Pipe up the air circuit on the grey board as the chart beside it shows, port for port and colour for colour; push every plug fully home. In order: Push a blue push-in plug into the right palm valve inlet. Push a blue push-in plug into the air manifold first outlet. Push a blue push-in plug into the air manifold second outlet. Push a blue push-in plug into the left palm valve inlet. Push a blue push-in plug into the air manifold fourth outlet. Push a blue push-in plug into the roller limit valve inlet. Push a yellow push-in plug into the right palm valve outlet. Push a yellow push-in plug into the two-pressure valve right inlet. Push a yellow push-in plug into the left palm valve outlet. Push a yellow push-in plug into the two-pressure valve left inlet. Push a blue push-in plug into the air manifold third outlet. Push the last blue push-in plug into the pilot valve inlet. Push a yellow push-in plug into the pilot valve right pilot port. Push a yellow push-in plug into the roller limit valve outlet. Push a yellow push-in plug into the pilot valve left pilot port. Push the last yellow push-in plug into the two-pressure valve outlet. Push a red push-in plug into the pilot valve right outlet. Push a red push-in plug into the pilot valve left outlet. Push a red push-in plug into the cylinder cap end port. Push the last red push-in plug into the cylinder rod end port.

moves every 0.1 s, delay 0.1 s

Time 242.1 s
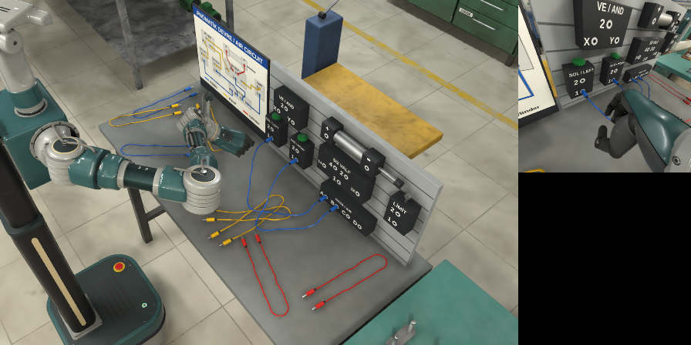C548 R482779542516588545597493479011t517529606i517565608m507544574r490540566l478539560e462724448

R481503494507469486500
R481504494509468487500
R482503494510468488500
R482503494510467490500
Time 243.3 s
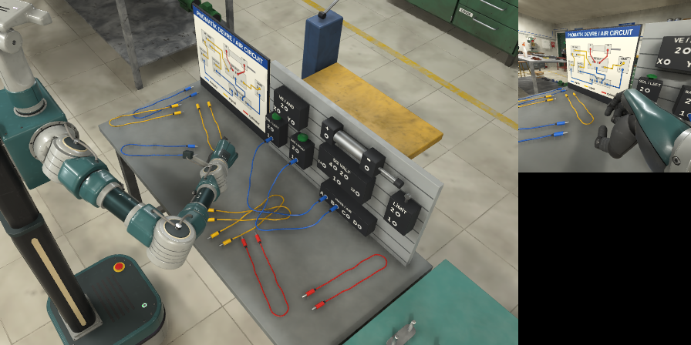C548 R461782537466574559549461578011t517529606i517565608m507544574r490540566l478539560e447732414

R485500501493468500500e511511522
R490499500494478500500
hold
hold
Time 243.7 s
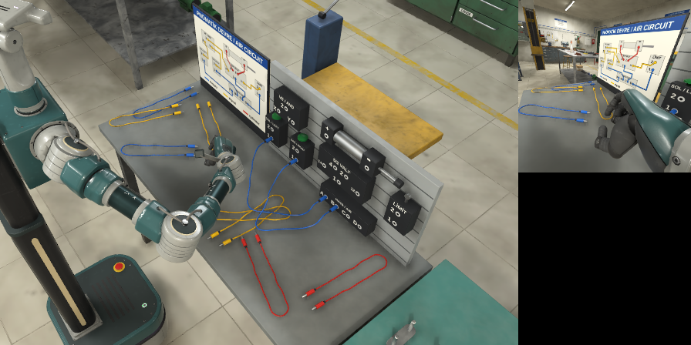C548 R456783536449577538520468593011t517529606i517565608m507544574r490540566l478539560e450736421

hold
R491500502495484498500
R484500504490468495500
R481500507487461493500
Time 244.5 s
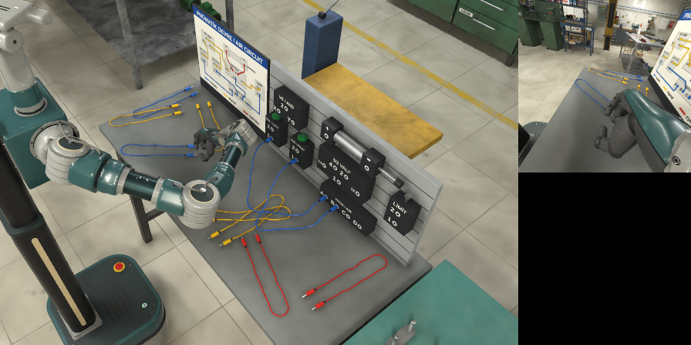C548 R447784537459588478443493582011t517529606i517565608m507544574r490540566l478539560e461736452

R481499509496461490500
R482499509498462492500
R482500508499462495500
R482500507500463498500
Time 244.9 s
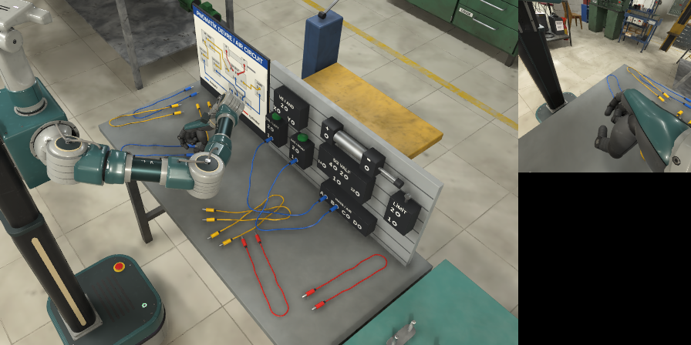C548 R442784539484591461411504545011t517529606i517565608m507544574r490540566l478539560e462734468

R482501507500464500500
R483500507500465500500e492492541
R483500506500465500500e493478539
R483500506500465500500e492469538
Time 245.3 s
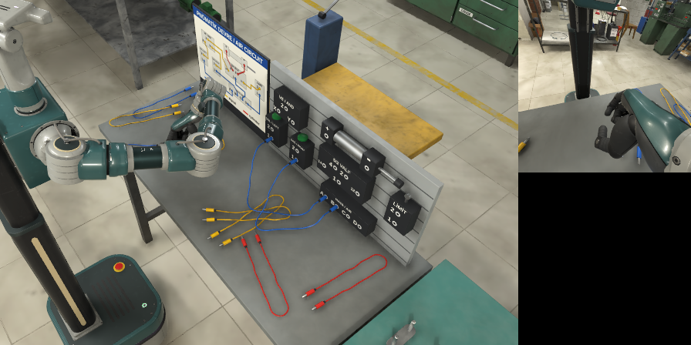C548 R436784542506591458400504494011t517529606i517565608m507544574r490540566l478539560e459733486

R483500505500465500500e489469539
R483500505499465500500e486475536
R484500506499465500500e485486531
R486503510500465500500e482490533
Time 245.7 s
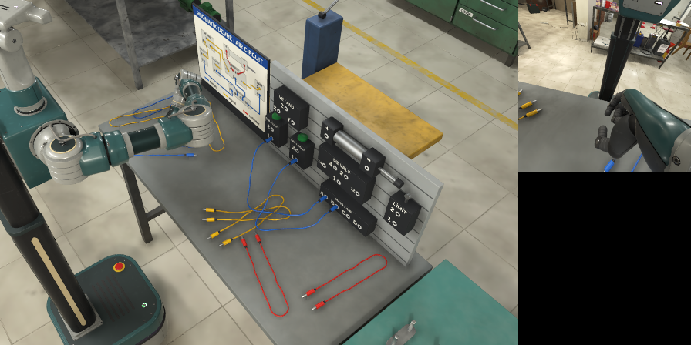C548 R430784544526590466416503446011t517529606i517565608m507544574r490540566l478539560e455720501

R489506515500465500500e479489534
R495510524499466500500
R500514533499468500500e473510534
R505519541499469500500e471525531
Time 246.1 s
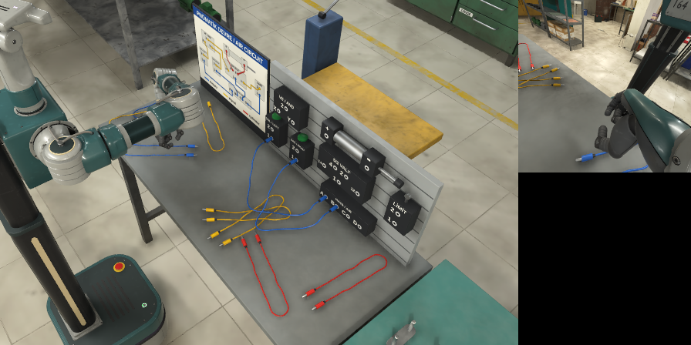C548 R428788553539590481453502412011t517529606i517565608m507544574r490540566l478539560e446717515

R508523545499471500500e469534527
R508527540499475499500e470534522
R507529531500480499500e474532517
R505528520500487499500e480528509
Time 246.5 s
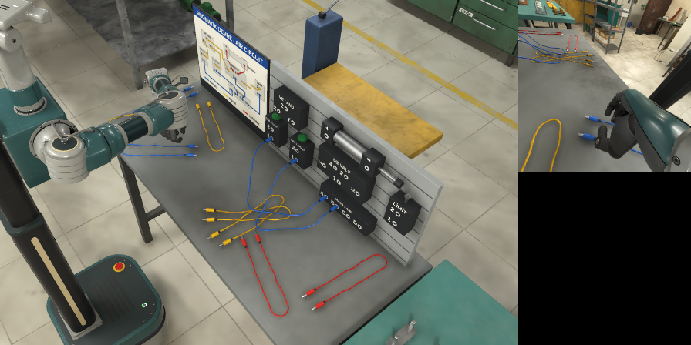C548 R431798571543590495489500401011t517529606i517565608m507544574r490540566l478539560e434728526

R503525510501493499500e486525504
R501520504501497499500e491519500
R501513500e495513499
R500506499e498507499
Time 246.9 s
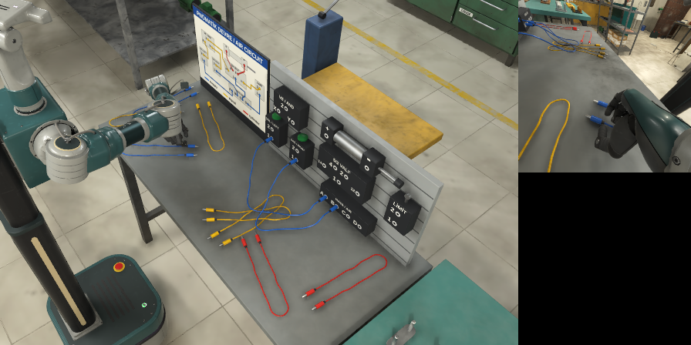C548 R433808576544590499499500400011t517529606i517565608m507544574r490540566l478539560e427740529

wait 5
R500500499
hold
R500500499
hold
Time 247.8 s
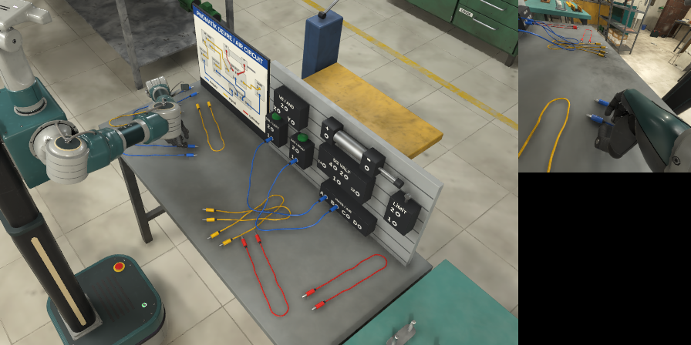C548 R433808575544590500499500400011t517529606i517565608m507544574r490540566l478539560e427740528

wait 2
R500501499
R502501498500501500500e500506497
R503502497
R504503497500501500500
R504503498500501500500
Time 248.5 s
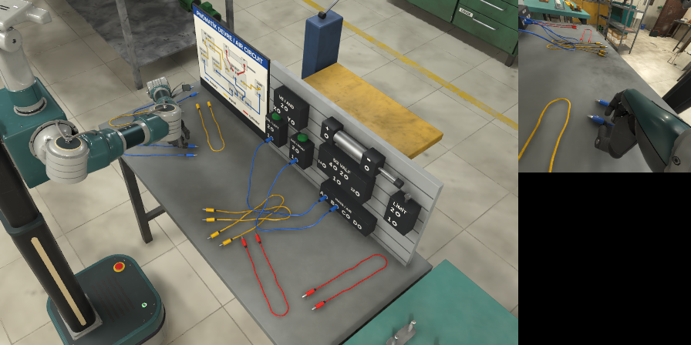C548 R434809575544590499498500400011t517529606i517565608m507544574r490540566l478539560e427742527

R503502498
R503502498500501500500
R502503498
R501504498500501500500
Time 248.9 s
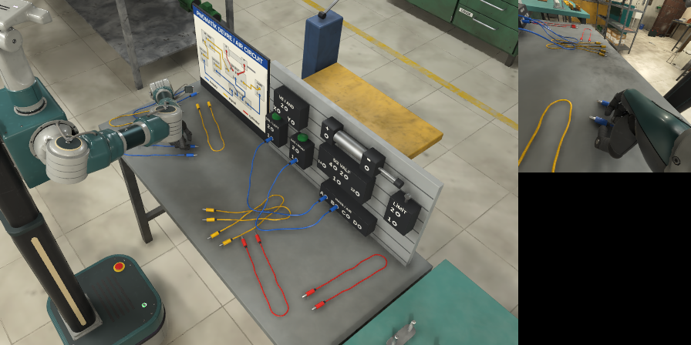C548 R436810574544590498496500400011t517529606i517565608m507544574r490540566l478539560e428742527

R500504499
R500505500
R499505500
R499505499
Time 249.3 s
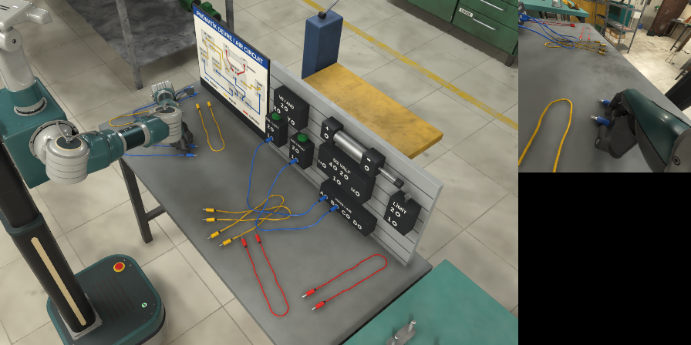C548 R437812574544590498495500400011t517529606i517565608m507544574r490540566l478539560e427743527

R499505499e496510498
R499505499
R499499499
hold
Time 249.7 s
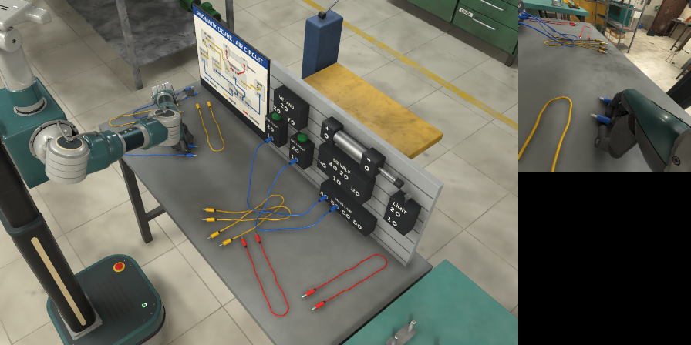C548 R436814574544590498495500400010t518529606i518565607m507544574r490540566l478539560e426746526

hold
hold
hold
hold
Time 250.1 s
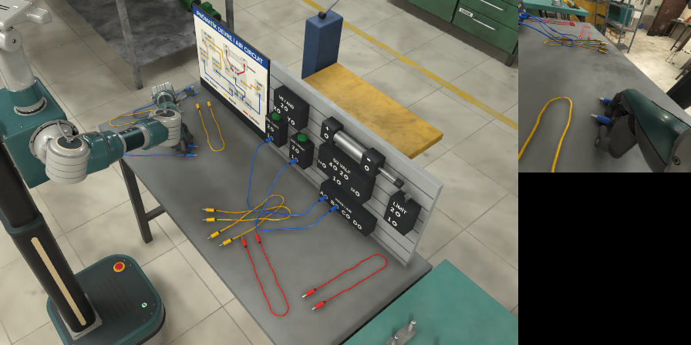C548 R436814574544590498496500400010t517529606i517565608m507544574r490540566l478539560e426746526

Rt500501500i500499500
Rt500505500i501495500
hold
Ri500495500
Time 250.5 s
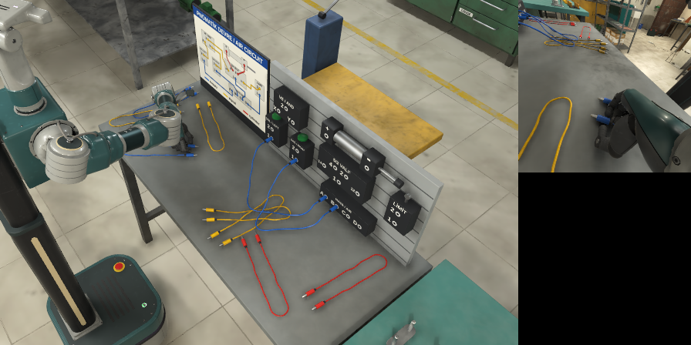C548 R436814574544590498496500400008t517530606i518564608m507544574r490540566l478539560e426746526

Ri500495500
Rt500501500i500495500
R499501499t500502500i500497500
R500503499t500500499i500499499
